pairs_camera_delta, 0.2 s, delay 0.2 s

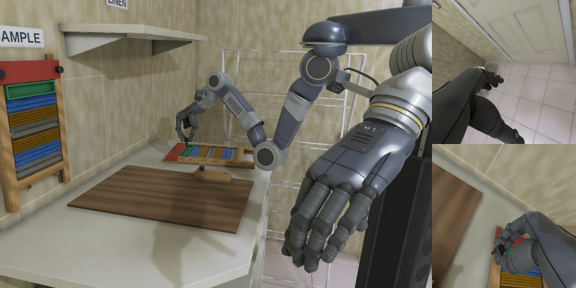R -107 -22 1168, -3 96 27, -92 -13 36, 9, tips 15 33 124, 25 57 126, 6 57 125, -10 43 56, -22 42 51. L 134 107 380, -3 96 28, 85 -12 51, 96, tips 15 12 123, 21 -106 124, 4 -106 125, -13 -107 122, -28 -104 102. Base. Camera 426, 4 -96 -28

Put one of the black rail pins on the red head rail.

R: position x=-58 y=+5 z=+57 rotation rx=+0.7 ry=-13.7 rz=-3.8 grip=-9 thumb thumb_x=+2 thumb_y=+17 thumb_z=-6 index index_x=-3 index_y=-10 index_z=-4 middle middle_x=+0 middle_y=-6 middle_z=-3 ring ring_x=+0 ring_y=+0 ring_z=+0 little little_x=+0 little_y=+0 little_z=+0 | L: position x=+0 y=+0 z=+0 | base forward=+0 left=+0 turn_left=+0.0
